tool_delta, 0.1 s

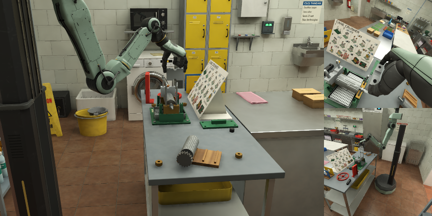R 64 306 1442, -2 97 24, 100 0 9, 53, tips 20 7 149, 19 104 150, 8 54 76, -13 52 67. Base. Camera 1460, 0 33 94, 100 0 0

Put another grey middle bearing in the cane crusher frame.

R518490507500500500485t500522499i503477499m500500500r500499500 B500500500
